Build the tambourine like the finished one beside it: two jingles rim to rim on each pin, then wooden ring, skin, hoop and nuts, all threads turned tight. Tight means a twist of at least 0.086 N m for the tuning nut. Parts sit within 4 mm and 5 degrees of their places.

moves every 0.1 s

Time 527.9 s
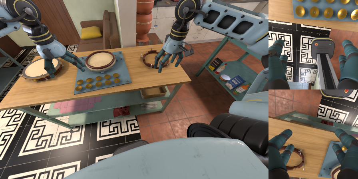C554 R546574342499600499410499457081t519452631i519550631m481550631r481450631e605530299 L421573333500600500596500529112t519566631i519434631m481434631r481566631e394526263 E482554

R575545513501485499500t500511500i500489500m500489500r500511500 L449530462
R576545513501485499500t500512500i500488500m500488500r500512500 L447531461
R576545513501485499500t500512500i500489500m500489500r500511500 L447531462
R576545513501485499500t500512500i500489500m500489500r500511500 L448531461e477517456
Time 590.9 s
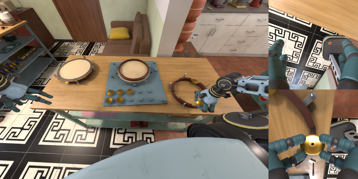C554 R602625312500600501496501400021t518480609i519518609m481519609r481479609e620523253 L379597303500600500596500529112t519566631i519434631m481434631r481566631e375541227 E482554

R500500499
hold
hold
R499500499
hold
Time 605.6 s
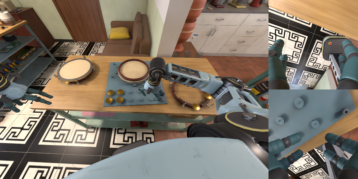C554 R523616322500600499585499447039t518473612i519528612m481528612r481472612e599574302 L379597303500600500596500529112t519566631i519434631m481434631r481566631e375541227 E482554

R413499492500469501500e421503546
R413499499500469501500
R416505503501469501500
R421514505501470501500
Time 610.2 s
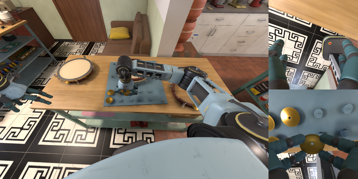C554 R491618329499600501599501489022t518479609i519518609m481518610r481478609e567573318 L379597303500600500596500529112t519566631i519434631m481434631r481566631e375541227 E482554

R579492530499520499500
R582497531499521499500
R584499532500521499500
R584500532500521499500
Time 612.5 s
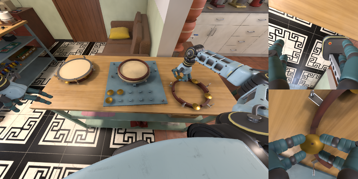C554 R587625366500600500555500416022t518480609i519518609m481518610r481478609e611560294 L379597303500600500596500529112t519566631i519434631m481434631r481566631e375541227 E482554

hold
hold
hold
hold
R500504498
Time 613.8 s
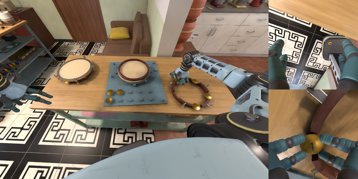C554 R586633366500600500555500416022t518480609i519518609m481518610r481478609e610562294 L379597303500600500596500529112t519566631i519434631m481434631r481566631e375541226 E482554

hold
Rm500494496
Rt500502500i500497499m500498498r500504499
Rt500497501i500504501m500505500r500498501
Rt500493503i500509503m500509502r500494503
Rt500492503i500510503m500510503
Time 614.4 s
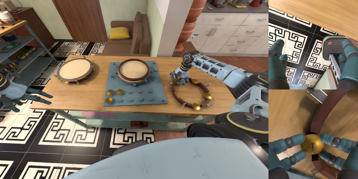C554 R586633366500600500555500416028t518477610i519521610m481521610r481477610e610562294 L379597303500600500596500529112t519566631i519434631m481434631r481566631e375541227 E482554

Rt500495502i500507502m500507502r500495502
hold
Ri500501500
R500498499
R500494499
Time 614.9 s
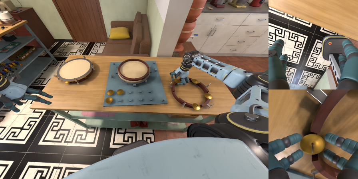C554 R586633366500600500555500416039t518472612i519528612m481528612r481472612e610562294 L379597303500600500596500529112t519566631i519434631m481434631r481566631e375541227 E482554

R500488499
R497477498500498500500
R491466497500496500500
R477460493500491500500
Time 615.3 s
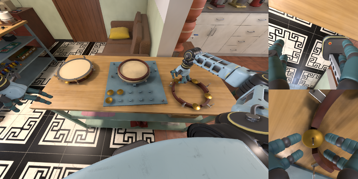C554 R585627365500600500556500417039t518472612i519528612m481528612r481472612e611561294 L379597303500600500596500529112t519566631i519434631m481434631r481566631e375541226 E482554

R461460489500487500500
R442470485500483500500
R429482482500480500500
R419492480499479500500
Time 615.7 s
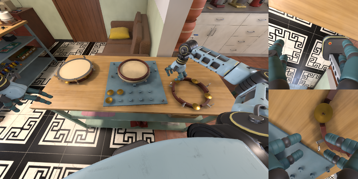C554 R569616362500600501569500428039t518472612i519528612m481528612r481472612e609560296 L379597303500600500596500529112t519566631i519434631m481434631r481566631e375541227 E482554

R416497478499478500500
R414499477499478500500e465516529
R413499477500478501500e459514531
R413499478500478501500
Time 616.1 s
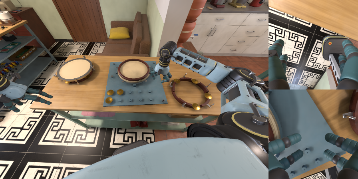C554 R545616356501600500583499445039t518472612i519528612m481528612r481472612e599565305 L379597303500600500596500529112t519566631i519434631m481434631r481566631e375541226 E482554

R414499478500478501500
R414499478500478501500
R414499478500479501500
R414500478500479501500
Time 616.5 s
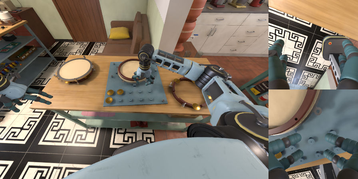C554 R513616349501600500595499469039t518472612i519528612m481528612r481472612e581569315 L379597303500600500596500529112t519566631i519434631m481434631r481566631e375541226 E482554

R416502478500479501500
R422512479500479501500
R431522482501479501500
R448528486501483501500
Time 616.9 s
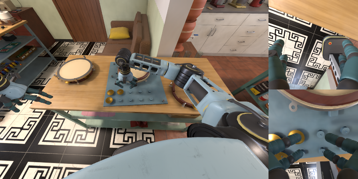C554 R490618344501600500599499490039t518472612i519528612m481528612r481472612e560571319 L379597303500600500596500529112t519566631i519434631m481434631r481566631e375541226 E482554

R465527490501487501500
R481519494
hold
R498504499500499501500
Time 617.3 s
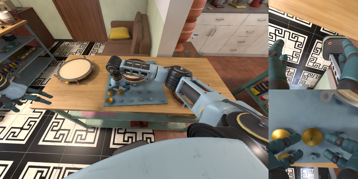C554 R478626341501600500600499504039t518472612i519528612m481528612r481472612e551573318 L379597303500600500596500529112t519566631i519434631m481434631r481566631e375541226 E482554

hold
hold
hold
R502506500
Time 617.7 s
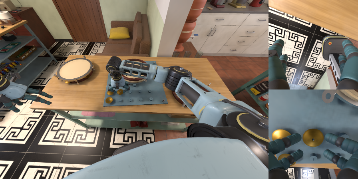C554 R478626341500600500600500504039t518472612i519528612m481528612r481472612e551573318 L379597303500600500596500529112t519566631i519434631m481434631r481566631e375541226 E482554

R502512500
R502517500500500501500
R502517500
R502512499
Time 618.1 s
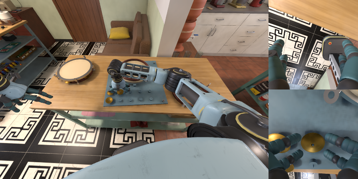C554 R478632341500600500600500504039t518472612i519528612m481528612r481472612e551575318 L379597303500600500596500529112t519566631i519434631m481434631r481566631e375541226 E482554

R502507499
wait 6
R502499500
hold
hold
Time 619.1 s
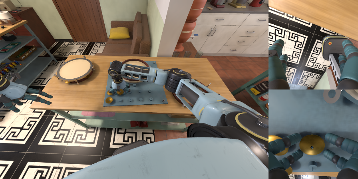C554 R478633341499600500600501504039t518472612i519528612m481528612r481472612e552576317 L379597303500600500596500529112t519566631i519434631m481434631r481566631e375541226 E482554

hold
Rt500503497i500497497m500497497r500503497
Rt500509497i500491497m500491497r500509497
Rt500509497i500491497m500490497r500510497
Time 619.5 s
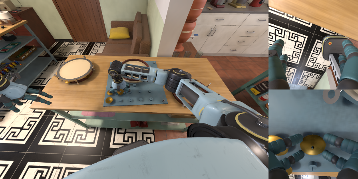C554 R478633341499600500600501504029t518477610i519523610m481523610r481477610e552576317 L379597303500600500596500529112t519566631i519434631m481434631r481566631e375541226 E482554

Rt500509499i500491499m500490499r500510499
Rt500501499i500499499m500499499r500501499
Rt500503499i500496498m500496498r500504498
R502500499500501500500t500504498i500494497m500493496r500507496
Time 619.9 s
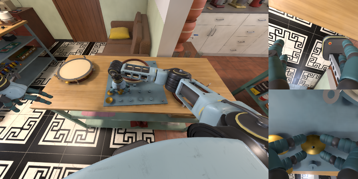C554 R478632341499600500600501504021t518481609i519519609m481520609r481480609e552576318 L379597303500600500596500529112t519566631i519434631m481434631r481566631e375541227 E482554

R504492500
R508481500500503500500
R519466503500507500500
R532456506500512500500
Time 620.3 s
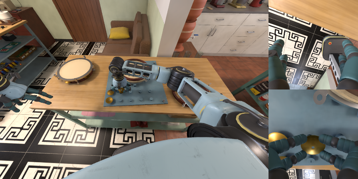C554 R481626342499600500600501499018t518482609i519517609m481520609r481479610e554574318 L379597303500600500596500529112t519566631i519434631m481434631r481566631e376541226 E482554

R549459511500516500500
R564469515500519500500
R576482518499520500500
R584491519499521499500
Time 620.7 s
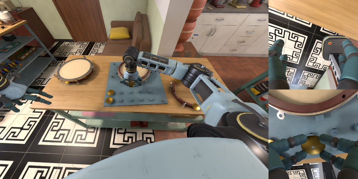C554 R501616346499600500598501479018t518482609i519517609m481520610r481479610e570570318 L379597303500600500596500529112t519566631i519434631m481434631r481566631e375541226 E482554

R588497520499521499500
R589499520500522499500
R589499520500522499500
R589499520500522499500
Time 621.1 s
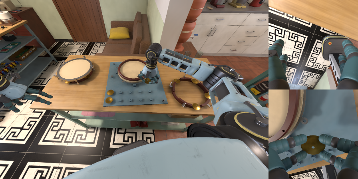C554 R529616353499600500590501456018t518482609i519517609m481520610r481479610e591567311 L379597303500600500596500529112t519566631i519434631m481434631r481566631e375541226 E482554

R588500519500521499500
R587499519500521499500
R587499519500521499500
R586500520500521500500
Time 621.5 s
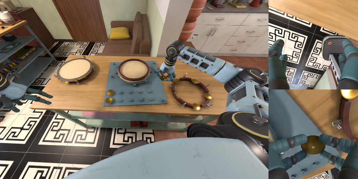C554 R554616358499600500579501438018t518482609i519517609m481520610r481479610e605562301 L379597303500600500596500529112t519566631i519434631m481434631r481566631e375541226 E482554

R584507519500521500500
R578515518500520499500
R566525514500518499500
R550529511501516499500
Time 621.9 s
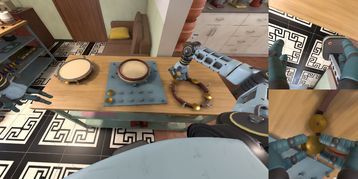C554 R581621365499600500561501421018t518482609i519517609m481520610r481479610e611559294 L379597303500600500596500529112t519566631i519434631m481434631r481566631e375541227 E482554

R531524506
hold
hold
R501501499500501499500
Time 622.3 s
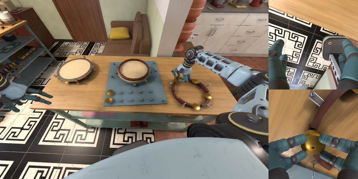C554 R587626366499600501556501417018t518482609i519517609m481520610r481479610e611560293 L379597303500600500596500529112t519566631i519434631m481434631r481566631e375541226 E482554

hold
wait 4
R499499499
hold
R499499499
